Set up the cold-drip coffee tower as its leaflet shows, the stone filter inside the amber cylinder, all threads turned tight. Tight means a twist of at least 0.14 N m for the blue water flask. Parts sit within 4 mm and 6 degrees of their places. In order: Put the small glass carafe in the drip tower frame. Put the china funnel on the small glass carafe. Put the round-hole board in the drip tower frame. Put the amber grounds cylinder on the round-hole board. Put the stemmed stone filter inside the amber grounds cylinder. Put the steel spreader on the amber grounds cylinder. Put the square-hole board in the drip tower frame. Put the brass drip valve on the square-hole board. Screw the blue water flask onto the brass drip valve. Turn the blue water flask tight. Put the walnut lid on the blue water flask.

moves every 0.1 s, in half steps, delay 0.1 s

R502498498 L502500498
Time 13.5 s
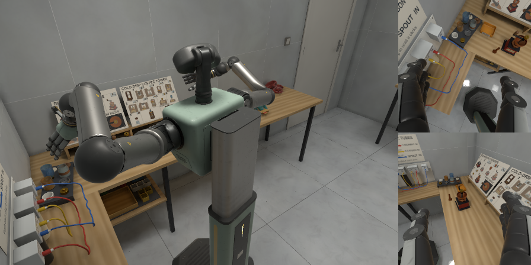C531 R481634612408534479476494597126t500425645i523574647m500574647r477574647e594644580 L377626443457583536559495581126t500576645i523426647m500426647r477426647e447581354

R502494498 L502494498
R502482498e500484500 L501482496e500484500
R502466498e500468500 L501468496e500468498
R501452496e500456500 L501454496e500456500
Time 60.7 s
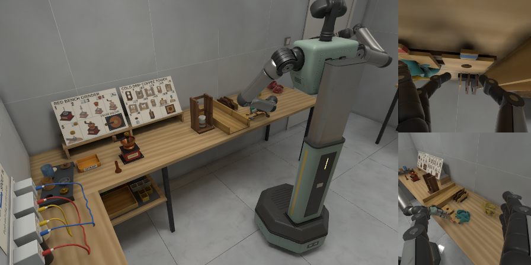C531 R713608737409534522521494598126t500425645i523574647m500574647r477574647e801618658 L606731703460568561417501444049t500534645i523401632m500468647r477401633e570664615

L499502496
L496518497500500502500r500496496
L492534497
L494540497
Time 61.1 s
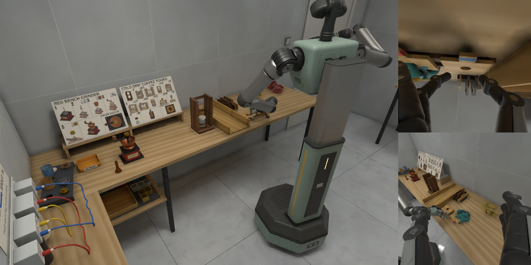C531 R713608737409534522521494598126t500425645i523574647m500574647r477574647e801618658 L605733703459568561417500444049t500534645i523401632m500468647r477402633e570664614

L498540496502500500500t500498500i500497497m500502500
L500536498t500494500m500506500
L500530498t500491500m500509500
Lt500489500m500511500
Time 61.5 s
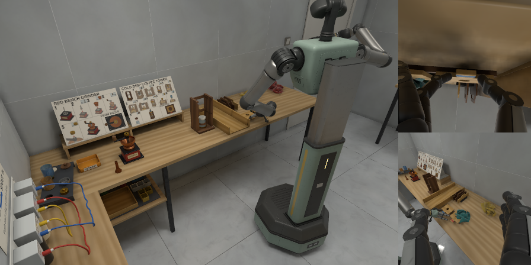C531 R713608737409534522521494598126t500425645i523574647m500574647r477574647e801618658 L604742703459568561417500444043t500532645i523401632m500471647r477402633e574668612

L500502498t500498500m500502500
Lt500492498i500498498m500513496r500497498
Lt500481493i500501500m500530487r500499500
Lt500471487i500503503m500542476r500503502
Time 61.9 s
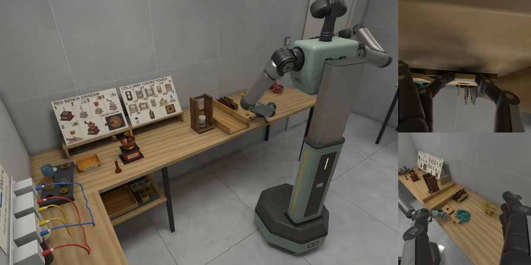C531 R713608737409534522521494598126t500425645i523574647m500574647r477574647e801618658 L604743703459568561417500444032t500526645i523402633m500477646r477401632e575668611

Lt500471487i500505503m500540477r500507505
Lt500469486i500504503m500542476r500507505
Lt500470487i500505503m500542477r500504503
L499494496i500507504
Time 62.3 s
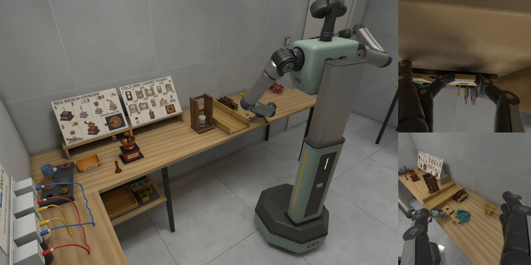C531 R713608737409534522521494598126t500425645i523574647m500574647r477574647e801618658 L604743703459568561417500444029t500525644i523408637m500478646r477411640e575668611

L499476496
L496452501i500506504r500499499
L487430510i500507504
L478414517502500502500
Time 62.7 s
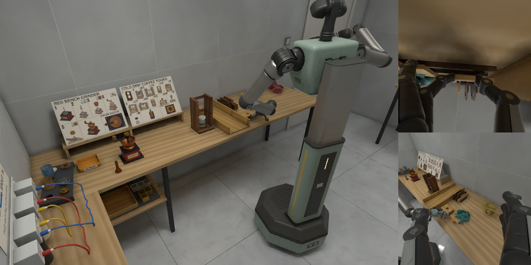C531 R713608737409534522521494598126t500425645i523574647m500574647r477574647e801618658 L604736703459568561417501444029t500525644i523415642m500478646r477412641e573667612

L469402524i500502501
L458396521502500502500i500501500r500497498
L443404495504500503500
L430422460
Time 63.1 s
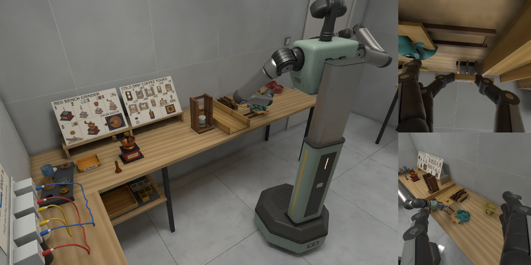C531 R713608737409534522521494598126t500425645i523574647m500574647r477574647e801618658 L597715708459566563417501445029t500525644i523419644m500478646r477415642e563659615

L426448427i500502501
L428472406502500502500
L429486398504498503500
L428488396
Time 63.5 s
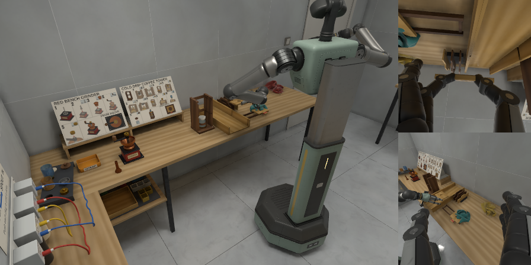C531 R713608737409534522521494598126t500425645i523574647m500574647r477574647e801618658 L581705692458565564417501445029t500525644i523421645m500478646r477414642e547646607

L431488400
L431488398502500502500
L428488396
L428486396502500502500
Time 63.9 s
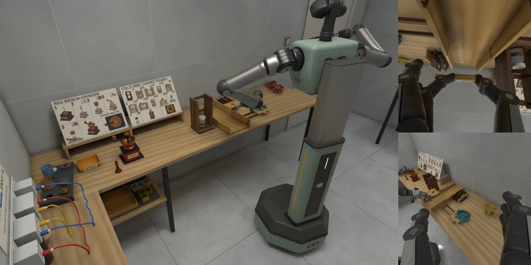C531 R713608737409534522521494598126t500425645i523574647m500574647r477574647e801618658 L566703670458563565417501445029t500525644i523422645m500478646r477414642e536634592

L431488398502500502500
L431490400502500504500
L427500404504500503500
L422514411
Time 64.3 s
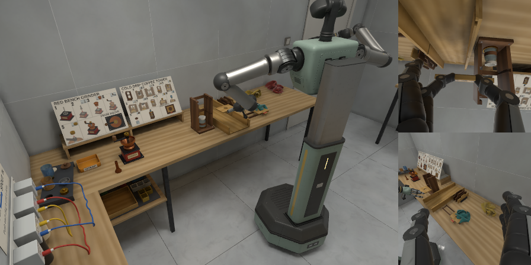C531 R713608737409534522521494598126t500425645i523574647m500574647r477574647e801618658 L551700648457561566417500445029t500525644i523422645m500478646r477414642e530616569

L418538426502500502500
L416556442504500501500
L420560470504500501500
L425548495
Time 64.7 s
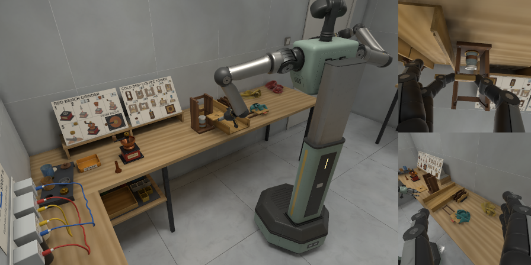C531 R713608737409534522521494598126t500425645i523574647m500574647r477574647e801618658 L533709634456559568416501445029t500525644i523422645m500478646r477414642e530606560

L445528515
L469508522
L490498515
L499496504500500502500
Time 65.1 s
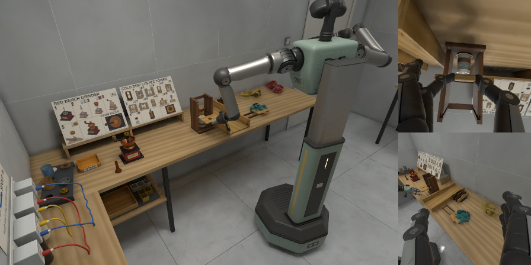C531 R713608737409534522521494598126t500425645i523574647m500574647r477574647e801618658 L523715638456559568416501445029t500525644i523422645m500478646r477414642e530607561

hold
hold
L500500498
L496500502
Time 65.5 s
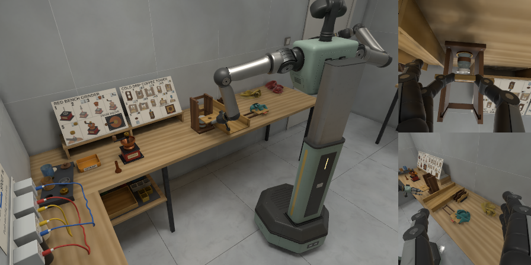C531 R713608737409534522521494598126t500425645i523574647m500574647r477574647e801618658 L523715638456559568416500445029t500525644i523422645m500478646r477414642e530607561

L495500507
L495500507500502500500
L495502507
L495500507
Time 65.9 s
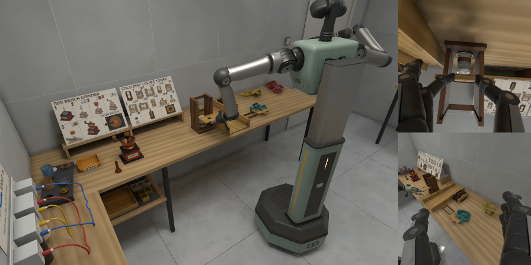C531 R713608737409534522521494598126t500425645i523574647m500574647r477574647e801618658 L521715639456559568416500446029t500525644i523422645m500478646r477414642e530607562

L495498509
L495498507
L495498507
L495498507
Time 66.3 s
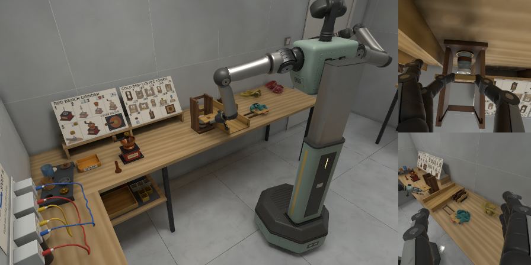C531 R713608737409534522521494598126t500425645i523574647m500574647r477574647e801618658 L520715641456559568416500446029t500525644i523422645m500478646r477414642e530608562

L495498509
L495498507
L495498507
hold
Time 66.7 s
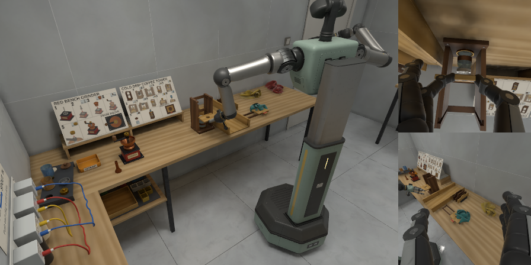C531 R713608737409534522521494598126t500425645i523574647m500574647r477574647e801618658 L519715643456559568416500446029t500525644i523422645m500478646r477414642e530608562

hold
L500498500
L491498511
L483498524
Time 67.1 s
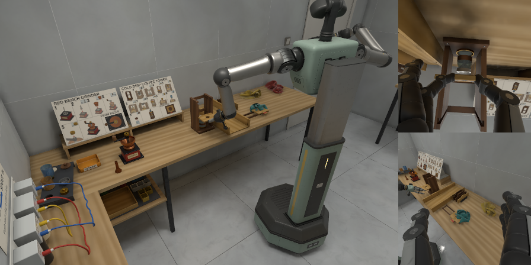C531 R713608737409534522521494598126t500425645i523574647m500574647r477574647e801618658 L518715644456559568416500446029t500525644i523422645m500478646r477413642e530608563

L476498535
L475498540
L473498542502502500500
L473498540
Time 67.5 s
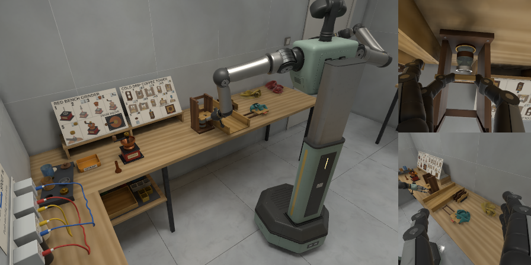C531 R713608737409534522521494598126t500425645i523574647m500574647r477574647e801618658 L513715652457559568416500446029t500525644i523422645m500478646r477413642e529609565

L478498533500500500500e496504519
L483498526e496502519
L486498520
L491500511
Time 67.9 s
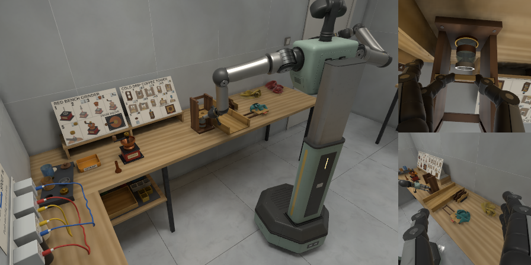C531 R713608737409534522521494598126t500425645i523574647m500574647r477574647e801618658 L509715659457559569416501446029t500525644i523422645m500478646r477413642e529610568

L497498504
hold
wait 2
L500500500t500484495m500523491r500499499
L500502500t500499500m500501500r500499500
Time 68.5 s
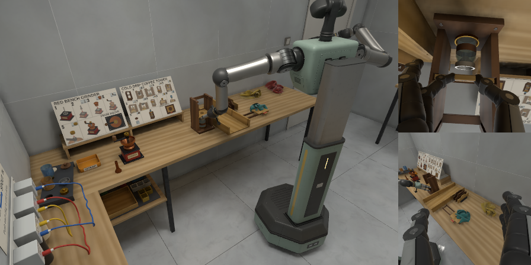C531 R713608737409534522521494598126t500425645i523574647m500574647r477574647e801618658 L508715660457559568416501446029t500525644i523422645m500478646r477413642e529610569

Lt500501500m500500501
Lm500501500r500499499
Lt500501500m500500499
Lt500501500i500498499m500500499
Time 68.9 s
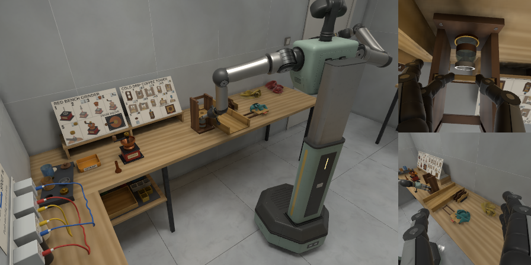C531 R713608737409534522521494598126t500425645i523574647m500574647r477574647e801618658 L508715661457559569416501446033t500527645i523422645m500476647r477414642e529610569

Lt500505500i500497499m500495500
Lt500507500i500487493m500492500r500491494
Lt500507500i500484490r500488491
Lt500503500i500484489m500496500r500489492
